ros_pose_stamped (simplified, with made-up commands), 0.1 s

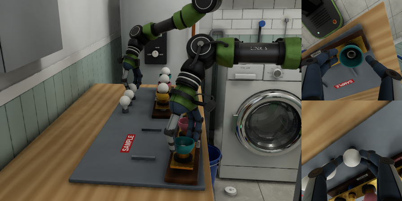R 633 -343 74, 0 0 -100, -47 -88 0, 36, tips 0 -27 145, 12 26 147, -12 26 146. L 384 249 107, 0 -1 -100, 57 83 0, 67, tips 0 43 145, 12 -42 147, -12 -41 147. Base. Camera 373 971 470, 12 -94 -33, -99 -13 -1
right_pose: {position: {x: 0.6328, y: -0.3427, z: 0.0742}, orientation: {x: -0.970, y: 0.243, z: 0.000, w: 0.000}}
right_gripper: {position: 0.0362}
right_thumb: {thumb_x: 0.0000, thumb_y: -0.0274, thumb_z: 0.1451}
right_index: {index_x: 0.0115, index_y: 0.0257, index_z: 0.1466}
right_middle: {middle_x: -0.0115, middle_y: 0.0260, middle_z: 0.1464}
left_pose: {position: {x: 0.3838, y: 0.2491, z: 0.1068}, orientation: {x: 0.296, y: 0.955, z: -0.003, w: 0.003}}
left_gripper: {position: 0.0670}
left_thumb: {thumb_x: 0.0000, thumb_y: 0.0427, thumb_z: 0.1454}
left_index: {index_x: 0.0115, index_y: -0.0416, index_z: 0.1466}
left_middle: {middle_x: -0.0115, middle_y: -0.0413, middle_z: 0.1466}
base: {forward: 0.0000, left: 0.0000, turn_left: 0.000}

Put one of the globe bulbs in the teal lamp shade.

right_pose: {position: {x: 0.6297, y: -0.3380, z: 0.1041}, orientation: {x: -0.972, y: 0.234, z: 0.001, w: 0.001}}
right_gripper: {position: 0.0214}
right_thumb: {thumb_x: 0.0000, thumb_y: -0.0191, thumb_z: 0.1432}
right_index: {index_x: 0.0115, index_y: 0.0190, index_z: 0.1455}
right_middle: {middle_x: -0.0115, middle_y: 0.0193, middle_z: 0.1454}
left_pose: {position: {x: 0.3818, y: 0.2531, z: 0.1334}, orientation: {x: 0.250, y: 0.968, z: -0.002, w: 0.003}}
left_gripper: {position: 0.0676}
left_thumb: {thumb_x: 0.0000, thumb_y: 0.0430, thumb_z: 0.1454}
left_index: {index_x: 0.0115, index_y: -0.0420, index_z: 0.1467}
left_middle: {middle_x: -0.0115, middle_y: -0.0417, middle_z: 0.1466}
